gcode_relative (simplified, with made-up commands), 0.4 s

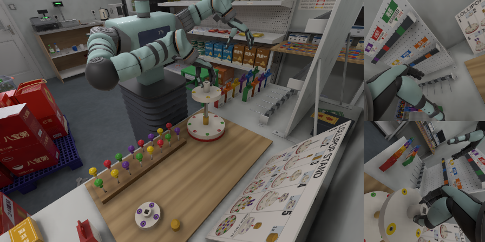R 413 -6 257, 27 -10 -96, 40 92 1, 22, tips 13 21 104, 19 56 105, 3 55 105. L 421 202 357, 0 0 -100, -87 -50 0, 81, tips 13 10 103, 18 -89 104, 3 -90 105. Base. Camera 838 -525 577, -60 52 -61, 69 72 -7

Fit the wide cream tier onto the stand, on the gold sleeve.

T1 G91 G1 X0.8 Y-1.0 Z-20.8 A0.9 B0.6 C-0.5 S7.5
